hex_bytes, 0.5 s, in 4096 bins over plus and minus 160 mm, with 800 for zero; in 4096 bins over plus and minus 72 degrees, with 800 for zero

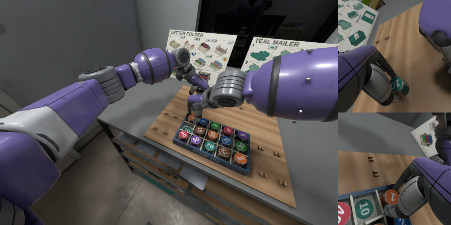R 99 345 325, 0 100 0, -30 0 95, 21, tips 16 22 124, 15 70 126, 7 45 63, -10 43 55. L 143 354 448, 0 100 0, -100 0 5, 16, tips 15 -25 124, 15 -68 125, 6 -44 67, -10 -40 59. Base. Camera 399, 0 70 71, 100 0 0

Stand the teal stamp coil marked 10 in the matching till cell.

7CD7C76B7800800800B157F27C37FF80084F7FF8007F388D8017E48778027FE7498008017F2FB38008008008008008008017FF7D68007F37E6800800800
